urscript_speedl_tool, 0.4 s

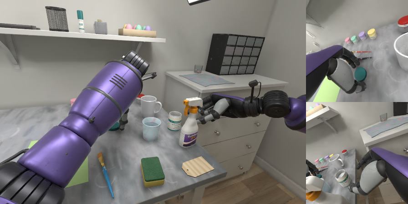R 230 358 685, -83 56 -4, -5 0 100, 49, tips 26 30 217, 26 134 219, 11 76 130, -17 70 116, -37 68 104. L -173 401 657, 0 100 0, 84 0 -54, 86, tips 26 -26 218, 41 -138 219, 11 -138 219, -17 -70 116, -37 -68 105. Camera 435, 3 39 92, 100 -6 0

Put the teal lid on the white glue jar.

speedl(in_tool([0.000, 0.000, 0.000, 0.00, 0.00, 0.00]), a=5) # right
rq_move(180) # right
set_thumb([0.000, 0.000, 0.000]) # right
set_index([0.000, 0.000, 0.000]) # right
set_middle([0.000, 0.000, 0.000]) # right
set_ring([0.000, 0.000, 0.000]) # right
set_little([0.000, 0.000, 0.000]) # right
speedl(in_tool([-0.002, -0.002, 0.026, 0.00, 0.00, 0.00]), a=5) # left
rq_move(124) # left
set_thumb([0.000, 0.000, 0.000]) # left
set_index([0.000, 0.000, 0.000]) # left
set_middle([0.000, 0.000, 0.000]) # left
set_ring([0.000, 0.000, 0.000]) # left
set_little([0.000, 0.000, 0.000]) # left
